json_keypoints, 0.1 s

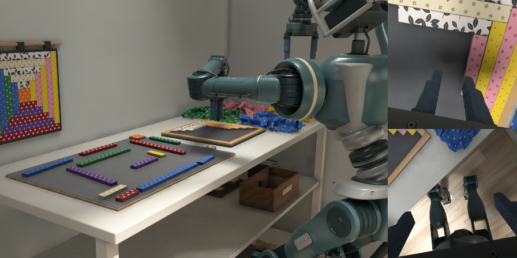R 349 -47 312, 0 0 -100, 0 -100 0, 110. L 548 190 67, -1 0 -100, 45 -89 -1, 30. Base. Camera -986 1066 419, 87 -44 -22, -45 -89 1
{"right": {"points": [349.5, -47.2, 431.8, 349.5, 18.0, 311.8, 349.4, -112.0, 311.7]}, "left": {"points": [548.3, 189.9, 187.1, 558.8, 168.2, 66.9, 536.4, 212.6, 67.2]}, "base": [0.0, 0.0, 0.000]}

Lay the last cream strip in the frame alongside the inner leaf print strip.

{"right": {"points": [349.4, -47.0, 431.8, 349.4, 18.1, 311.8, 349.3, -111.9, 311.8]}, "left": {"points": [509.5, 233.2, 190.8, 517.6, 210.5, 70.6, 500.4, 257.2, 70.9]}, "base": [0.0, 0.1, 0.000]}
